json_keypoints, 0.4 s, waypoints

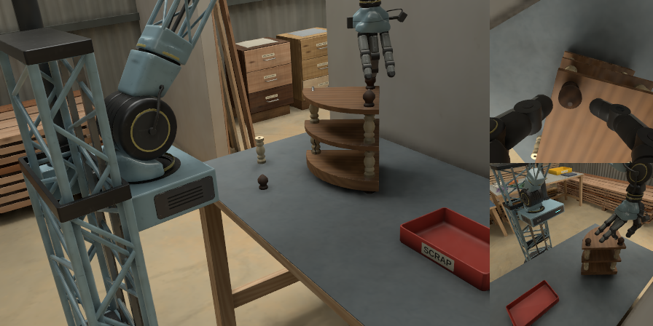R 800 23 319, 0 0 -100, -58 -81 0, 43, tips 0 -34 176, 30 125 157, 0 32 178, -30 123 158. Base. Camera -301 -1013 684, 48 78 -39, 82 -56 -10
{"arm": {"points": [800.6, 23.6, 439.0, 818.7, 48.8, 318.9, 782.2, -2.1, 319.1], "thumb": [0.0, -34.2, 176.2], "index": [30.3, 124.9, 156.6], "middle": [0.0, 31.8, 178.3], "ring": [-30.3, 123.3, 158.3]}, "base": [0.0, 0.0, 0.000]}

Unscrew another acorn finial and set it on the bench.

{"arm": {"points": [800.2, 24.6, 411.0, 817.0, 47.7, 291.0, 783.3, 0.8, 291.1], "thumb": [0.0, -32.2, 175.8], "index": [30.3, 124.7, 156.5], "middle": [0.0, 30.0, 177.9], "ring": [-30.3, 124.9, 156.6]}}
